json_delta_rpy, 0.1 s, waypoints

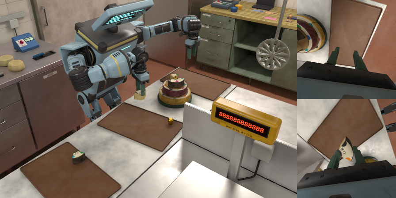R 457 -173 208, 0 0 -100, -93 36 0, 40. L 425 384 212, 0 0 -100, 1 100 0, 44. Base. Camera 1330 -1153 1003, -54 65 -54, 77 64 -1

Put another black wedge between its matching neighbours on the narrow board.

{"right": {"position": {"x": -6.1, "y": 87.6, "z": 0.4}, "rotation": {"roll": 0.2, "pitch": -0.1, "yaw": 16.9}, "grip": 0.34}, "left": {"position": {"x": -0.1, "y": -0.5, "z": 0.7}, "rotation": {"roll": -0.3, "pitch": 0.1, "yaw": 0.0}}, "base": {"forward": -0.2, "left": -0.5, "turn_left": 0.0}}
